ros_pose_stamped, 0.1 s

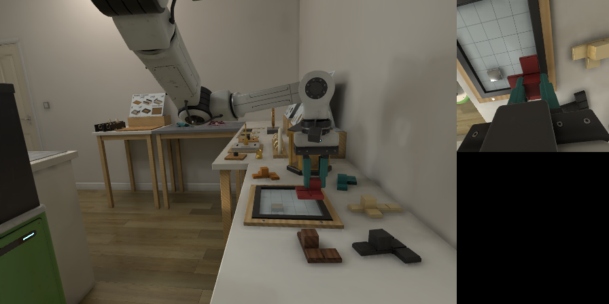R 645 211 82, 0 0 -100, 100 1 0, 26. Base. Camera 544 -391 296, -18 96 -22, 98 17 -5
pose: {position: {x: 0.6453, y: 0.2110, z: 0.0821}, orientation: {x: 0.705, y: 0.709, z: 0.001, w: 0.001}}
gripper: {position: 0.0258}
base: {forward: 0.0000, left: 0.0000, turn_left: 0.000}

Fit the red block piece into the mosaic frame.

pose: {position: {x: 0.6459, y: 0.2128, z: 0.0683}, orientation: {x: 0.704, y: 0.710, z: 0.001, w: 0.001}}
gripper: {position: 0.0004}
